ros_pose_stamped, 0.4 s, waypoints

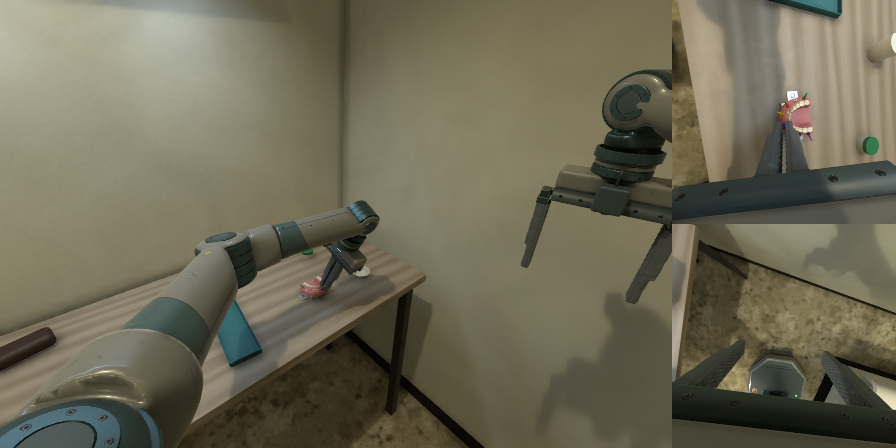R 681 31 330, 0 0 -100, 0 -100 0, 128. L 662 563 54, -12 38 -92, 15 92 37, 6. Camera 126 62 625, 68 58 -45, 65 -76 0
right_pose: {position: {x: 0.6806, y: 0.0307, z: 0.3299}, orientation: {x: 1.000, y: 0.000, z: -0.001, w: 0.001}}
right_gripper: {position: 0.1280}
left_pose: {position: {x: 0.6617, y: 0.5629, z: 0.0536}, orientation: {x: -0.060, y: -0.977, z: -0.193, w: 0.072}}
left_gripper: {position: 0.0062}

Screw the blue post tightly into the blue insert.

right_pose: {position: {x: 0.6805, y: 0.0306, z: 0.3298}, orientation: {x: 1.000, y: 0.000, z: -0.001, w: 0.000}}
left_pose: {position: {x: 0.6617, y: 0.5634, z: 0.0533}, orientation: {x: 0.459, y: -0.864, z: -0.200, w: -0.042}}
left_gripper: {position: 0.0081}
